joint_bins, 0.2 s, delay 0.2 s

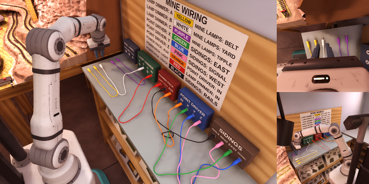R joints -43 21 89 12 60 -49, 457 427 83, 1 25 -97, 100 -5 -1, 21. Torso joints 311. Camera 150 -527 727, 36 62 -69, 86 -52 -2

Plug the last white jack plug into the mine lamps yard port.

128 133 136 130 116 125 48 128
